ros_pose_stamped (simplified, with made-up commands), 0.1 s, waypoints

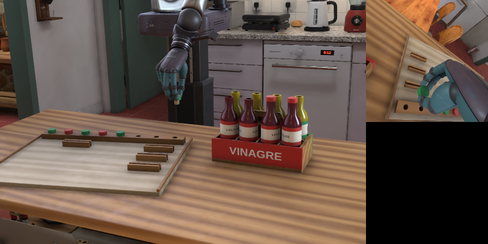R 470 211 174, 0 0 -100, 99 -11 0, 18, tips 15 29 124, 24 61 125, 6 61 125, -10 42 57, -22 41 51. Base. Camera 1805 860 535, -87 -41 -29, -42 91 -3
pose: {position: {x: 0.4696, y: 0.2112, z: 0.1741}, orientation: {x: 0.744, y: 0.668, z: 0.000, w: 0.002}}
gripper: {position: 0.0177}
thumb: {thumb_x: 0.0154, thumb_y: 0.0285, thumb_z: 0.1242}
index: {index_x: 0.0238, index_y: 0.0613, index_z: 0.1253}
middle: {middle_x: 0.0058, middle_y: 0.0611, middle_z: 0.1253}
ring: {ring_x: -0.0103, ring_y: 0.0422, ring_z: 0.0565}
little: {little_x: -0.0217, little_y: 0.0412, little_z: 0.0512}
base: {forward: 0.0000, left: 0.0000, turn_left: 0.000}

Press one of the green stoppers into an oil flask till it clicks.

pose: {position: {x: 0.4642, y: 0.3006, z: 0.2137}, orientation: {x: 0.662, y: 0.749, z: 0.001, w: 0.002}}
gripper: {position: 0.0040}
thumb: {thumb_x: 0.0171, thumb_y: 0.0510, thumb_z: 0.1167}
index: {index_x: 0.0221, index_y: 0.0507, index_z: 0.1215}
middle: {middle_x: 0.0054, middle_y: 0.0495, middle_z: 0.1203}
ring: {ring_x: -0.0097, ring_y: 0.0417, ring_z: 0.0566}
little: {little_x: -0.0210, little_y: 0.0405, little_z: 0.0518}
